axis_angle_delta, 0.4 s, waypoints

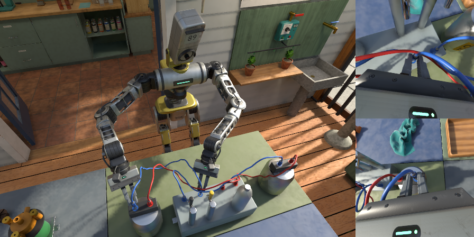R 661 -376 257, 64 11 -76, 17 -99 1, 14. L 644 -78 144, 53 -37 -76, -57 -82 1, 14. Base. Camera 999 -290 1016, -67 19 -72, 28 96 -1

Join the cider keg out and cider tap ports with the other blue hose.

right position: 0.0 -0.1 -1.5; rotation: -0.53 0.79 0.32 0.8; gripper: 0.0
left position: -0.1 -0.1 -1.5; rotation: 0.82 -0.12 -0.56 1.2; gripper: 0.0
base: -0.1 0.0 0.0
